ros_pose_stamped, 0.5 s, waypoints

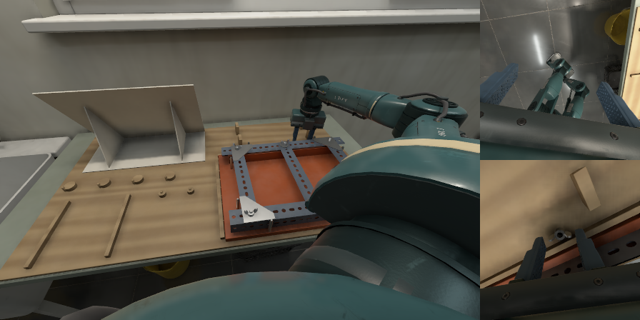R 398 -607 40, 0 0 -100, -74 -67 0, 42. L 278 366 289, 1 0 -100, 62 -78 1, 110. Base. Head -39 43. Camera 94 -52 481, 57 -46 -68, -63 -78 0
right_pose: {position: {x: 0.3981, y: -0.6067, z: 0.0404}, orientation: {x: 0.914, y: -0.406, z: -0.001, w: 0.000}}
right_gripper: {position: 0.0421}
left_pose: {position: {x: 0.2784, y: 0.3659, z: 0.2892}, orientation: {x: 0.944, y: 0.329, z: 0.003, w: 0.002}}
left_gripper: {position: 0.1100}
base: {forward: 0.0000, left: 0.0000, turn_left: 0.000}
head: {pan: -0.680, tilt: 0.750}

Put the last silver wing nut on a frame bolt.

right_pose: {position: {x: 0.3981, y: -0.6067, z: 0.0344}, orientation: {x: 0.913, y: -0.409, z: -0.001, w: 0.000}}
right_gripper: {position: 0.0021}
left_pose: {position: {x: 0.2785, y: 0.3655, z: 0.2898}, orientation: {x: 0.944, y: 0.329, z: 0.003, w: 0.002}}
base: {forward: 0.0000, left: -0.0001, turn_left: 0.000}
head: {pan: -0.691, tilt: 0.750}
